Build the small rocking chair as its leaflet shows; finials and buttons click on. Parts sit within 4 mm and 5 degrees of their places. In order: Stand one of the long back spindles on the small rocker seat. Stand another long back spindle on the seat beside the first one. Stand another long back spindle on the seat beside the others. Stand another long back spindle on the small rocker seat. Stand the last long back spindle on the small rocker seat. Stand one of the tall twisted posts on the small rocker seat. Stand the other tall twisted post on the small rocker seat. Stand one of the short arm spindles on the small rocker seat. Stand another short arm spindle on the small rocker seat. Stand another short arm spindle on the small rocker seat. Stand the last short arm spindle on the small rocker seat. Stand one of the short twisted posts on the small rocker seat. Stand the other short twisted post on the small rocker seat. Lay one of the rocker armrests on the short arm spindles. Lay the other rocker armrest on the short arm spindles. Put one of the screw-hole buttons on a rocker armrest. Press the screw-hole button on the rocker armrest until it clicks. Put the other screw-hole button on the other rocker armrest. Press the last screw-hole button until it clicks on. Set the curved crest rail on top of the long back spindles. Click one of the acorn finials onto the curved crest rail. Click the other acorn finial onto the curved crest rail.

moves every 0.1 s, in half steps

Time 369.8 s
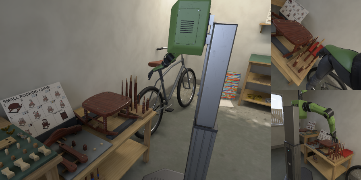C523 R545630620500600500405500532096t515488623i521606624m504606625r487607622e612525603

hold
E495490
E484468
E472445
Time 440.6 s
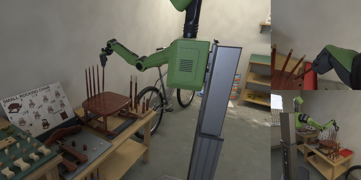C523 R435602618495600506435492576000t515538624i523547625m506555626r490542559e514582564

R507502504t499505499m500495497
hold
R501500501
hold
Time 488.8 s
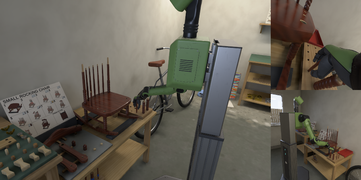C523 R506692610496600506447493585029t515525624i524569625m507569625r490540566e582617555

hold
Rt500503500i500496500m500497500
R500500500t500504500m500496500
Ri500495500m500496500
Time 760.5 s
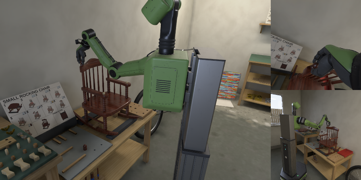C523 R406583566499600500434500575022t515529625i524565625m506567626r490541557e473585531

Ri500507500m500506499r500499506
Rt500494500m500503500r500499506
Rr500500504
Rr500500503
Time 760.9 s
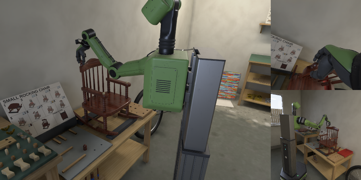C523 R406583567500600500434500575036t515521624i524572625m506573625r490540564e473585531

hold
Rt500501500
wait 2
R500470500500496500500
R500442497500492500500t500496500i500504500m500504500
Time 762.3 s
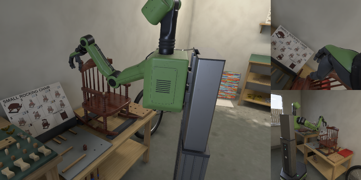C523 R403590545497599512414491550045t515517624i524577625m506576625r490540566e473599520

R502594443500484497500
R505594444499484496500
R508594444498486497500
R509596443496486498500
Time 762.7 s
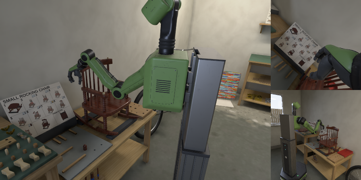C523 R404608535498599512409493541045t515517624i524577625m506576625r490540566e480613511

R511594444496486498500
R513594445495486496500
R518592444495486496500
R521592444495486496500
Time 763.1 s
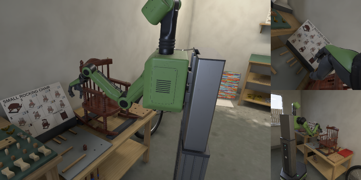C523 R406628523499600509405496532045t515517624i524577625m506576625r490540566e490625503

R522592446496488498500
R523592445494488499500
R526592445494488499500
R526592445493488498500
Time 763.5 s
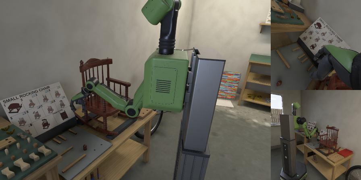C523 R412651510500600505402499522045t515517624i524577625m506576625r490540566e502633493

R527592447494490499500
R527592449494490499500
R528596451497490500500
R525596453497492500500
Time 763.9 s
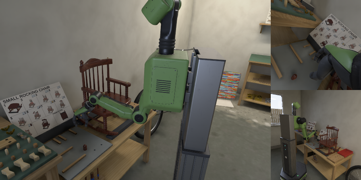C523 R418671499500600502401500515045t515517624i524577625m506576625r490540566e512638485

R523598460497494500500
R517596470498496501500
R511580482
R504560489
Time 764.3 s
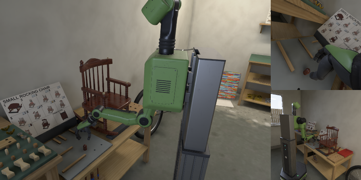C523 R422689493500600500401500511045t515517624i524577625m506576625r490540566e518640480

R501532494
R499510498500500500500
R500500500
hold
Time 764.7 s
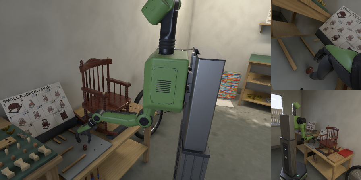C523 R422695492500600500401500511045t515517624i524577625m506576625r490540566e518639480

R500502500
R500516500
R500530500
R500538500
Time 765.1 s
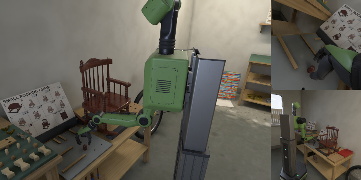C523 R422698492500600500401500511045t515517624i524577625m506576625r490540566e517639480

R500540500500502500500
R500538500
R500530500
R500516500
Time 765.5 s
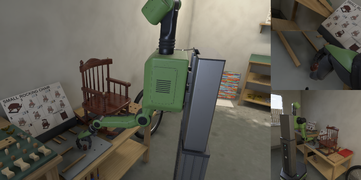C523 R422707492500600500401500512045t515517624i524577625m506576625r490540566e516639481

hold
R500500500
Rt500506500i500496500m500495500
Ri500495500
Rt500506500m500495500
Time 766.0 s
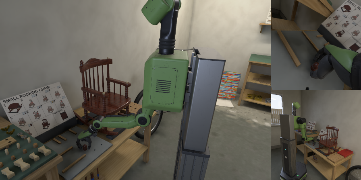C523 R422707492500600500401500512036t515522624i524573625m506572625r490540566e516639481

Rt500505500i500496500m500495500
Rt500504500i500496500m500495500
Rt500504500i500496500m500495500
Rt500504500i500496500m500494500
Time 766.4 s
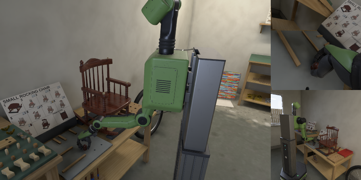C523 R422707492500600500401500512026t515527625i524568625m506566626r490540566e516639481

Rt500504500i500496500m500494500
Rt500505500i500496500m500494500
Rt500505500i500496500m500494500
Rt499500499i500496500m500500499
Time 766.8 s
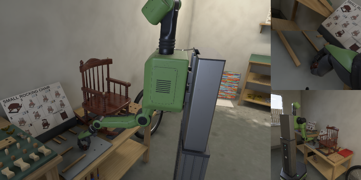C523 R422707492500600500401500512018t516529625i524563625m506561627r490540566e516639481

Rt499499499i500496500m500500499
Ri500495500
Ri500495500
Ri500495500
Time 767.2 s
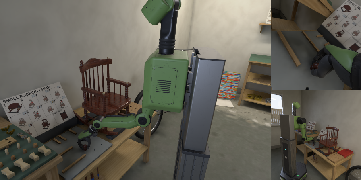C523 R422707492500600500401500512018t515527624i524558626m506562625r490540566e516639481

Rt501505499i499499499m500498499
Rt501512497i498497498m500495498r500501498
Rt502517495i498495497m500493497r500500497
Rt502514496i499493498r500500497
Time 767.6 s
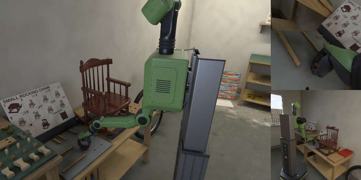C523 R422707492500600500401500512014t515531623i523559625m507561625r490540564e516639481

Rt501513497m499493497r500500497
Rr500500497
Rr500500497
Rr500501497
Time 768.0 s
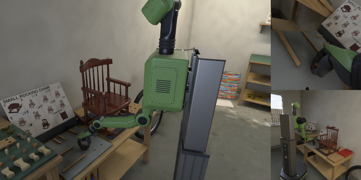C523 R422707492500600500401500512014t515530624i524558625m506560625r490540560e516639481

R500496500
R500478500t501513496r500501497
R500454503
R500428510500502500500
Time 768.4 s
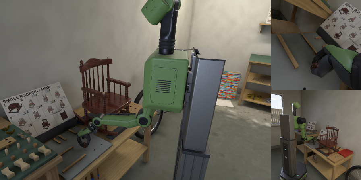C523 R422700493500600500401500512014t515531624i524558625m506561625r490542557e517639481

R501410522500506500500r500501499
R501400534499510498500t501514496i498493497m500493497
R499400546499516498500t501516495i498492497m500492497r500501499
R495400554499518498500t501518494i498491496m500491496
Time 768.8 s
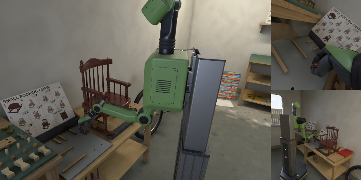C523 R422679500500600499402500521014t515531624i524558625m506561625r490543556e518639484

R497404560499522498500t502519494i498490497m500490496
R497406562500524500500
R498408567500524500500
R498408570502526499500t502515495i499492497m499492496
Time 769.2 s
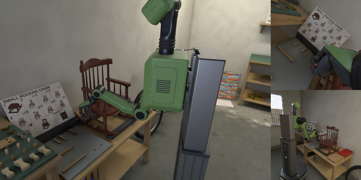C523 R421658514500600499407500538013t514531624i524558625m506561625r490543555e513637495

R498408570502526499500t501513496i499493497
R500412570503528500500t501512496m500493497
R502412572503528500500
R503412573503528500500i498494498
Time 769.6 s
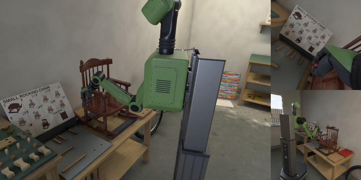C523 R422642527500600500416500554014t514530624i524558625m506560625r490543555e505631508

R504412575504528502500
R508416577506530501500
R512420579506528501500i499494498
R513422580506528501500
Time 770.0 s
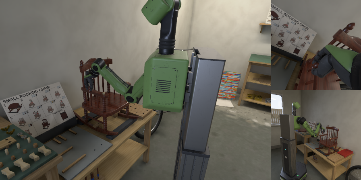C523 R423624543499600504429497571014t514530624i523558625m506560625r490543555e498622520

R514424585506528501500
R515426586507526500500
R518428587507524500500
R518428587507522500500
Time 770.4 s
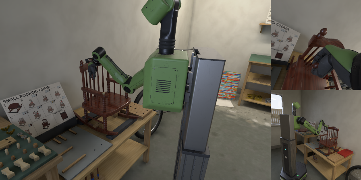C523 R426606564500600509446493584014t514530624i524558625m506560625r490543555e494610532

R518428587507520500500
R520430586504518499500
R521430587502518499500
R521430587500516497500
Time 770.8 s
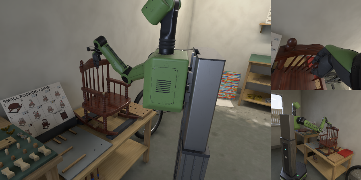C523 R430592580502599510457492590014t514530624i524558625m506560625r490543555e492597542

R522434589499512498500t502514496
R523434590498510497500t502516495i499493497m499492496
R526436591496506498500t502518495i498491497m499491496
R527440592494504499500t502519494m499490496
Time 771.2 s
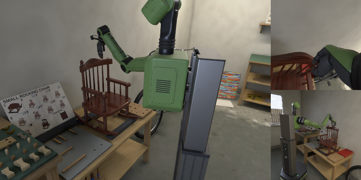C523 R435578600505600507464495593013t514531624i524558625m506560625r490543555e490581549

R530446593494502502500
R533460593494502505500m500490495
R534480587495504506500
R524510562496510505500
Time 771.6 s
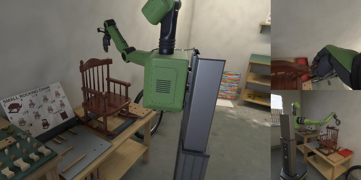C523 R443570621501600500467500594013t515531624i523558625m506560625r490543555e491564553

R511532534498514504500
R501528512501510502500
Rt501512497i499494498m500493497
hold
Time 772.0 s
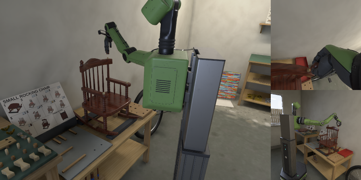C523 R443574623500600500472500596013t514531624i523558625m506560625r490543555e492565554

hold
R498516501500504500500
R495532504500508500500
R494532502500508500500
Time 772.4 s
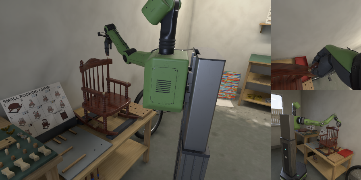C523 R443579624500600500476500597014t514530624i523558625m506560625r490543555e493567554

R497522500500506500500
R499514498500504500500
R500514500500504500500
R500512500
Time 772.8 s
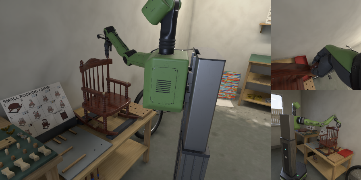C523 R443582624500600500479500598014t514530624i523558625m506560625r490543555e493569554

R500508500500502500500
hold
hold
hold
R499504498500502500500t502520493i498490496m500490495r500500501
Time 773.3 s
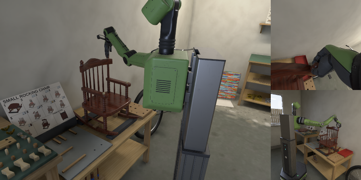C523 R443583624500600500480500598014t514530624i523558625m506560625r490543555e493570554

R500510500t503526490i498488495m500487494
R500512500500504500500t503527489i498486494m499485493
R500512500t503527490i498486495
R500514500t504530487i497485494m499483491
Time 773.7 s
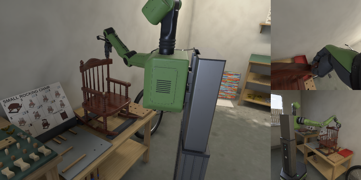C523 R443584624499600500482499598011t514532624i525556625m505560625r490543556e494571554

R498520501499504498500t505533485i496485494m500481490r500500499
R498524501t505537482i496484493m500479489
R497526502
R495526504498502497500
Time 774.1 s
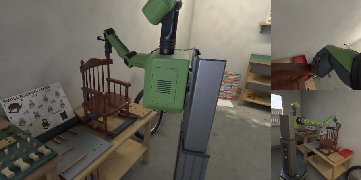C523 R443585623499600502483498599008t512533623i525553624m502561625r490543555e494572554

R495524504t507535483i495488494m502478488
R496512505496498498500i495487493m503480490
R495500506496494498500
R495494506
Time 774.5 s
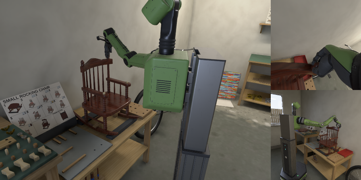C523 R443584624500600501481499598009t513534623i525554624m503562625r490543555e494572554

R498490501497496500500
Rt505528488i496488495m502482492r500501500
Rt505526489i496489495m502483492
Rt505530487i495487494m502481491
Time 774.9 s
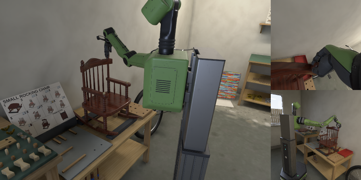C523 R443584624501600500480500598009t514534623i525554624m504562626r490544555e493571554

Rt505533484i495485493m501479489
Rt504527489i496488495m500483492
Rt502511497i500497499m497493498
Rt501501499i501502500m495501501
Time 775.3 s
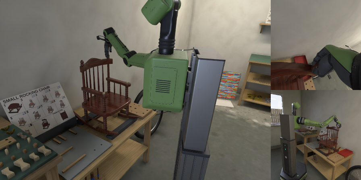C523 R443584624500600501480499598011t512531624i523553624m507562625r490544555e494571554

Rt502500499i502504500m498503501
Rt502499499i501505500m498504500
Rt501498499i501505500m499503499
Rt501490500i500514501m500509499r500498504
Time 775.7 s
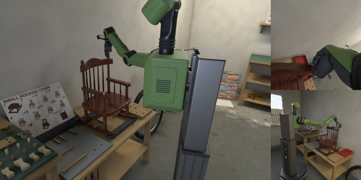C523 R443583624500600500480500598018t514529623i525558624m504567626r490544555e493570554

Rt501489501i499513501m501509499r500499505
R500500500t501494501m502504500r500499505
Rr500499505
Ri499501500m501498500r500499505
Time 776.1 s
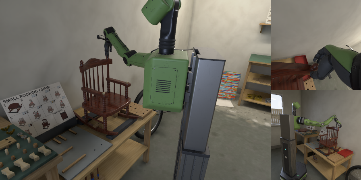C523 R443583624500600500480500598037t515521624i524571625m506573626r490541562e493570554

Rt500501500r500499504
Rr500499503
hold
hold
R499470498500492500500
